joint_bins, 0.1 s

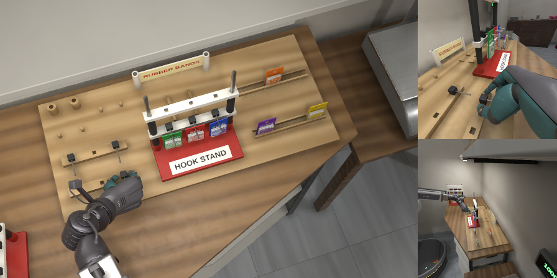R joints -8 76 43 -54 -60 139, 681 -50 44, 64 -5 -77, -9 -100 0, 10, tips 15 27 122, 15 68 123, 6 37 87, -9 31 79, -19 32 71. Torso joints 636. Camera 230 -79 1324, 33 -15 -93, -39 -92 1

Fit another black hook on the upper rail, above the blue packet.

128 128 128 128 127 129 29 128 130 128 128 128 128 128 128 128 128 128 128 128 128 128 128
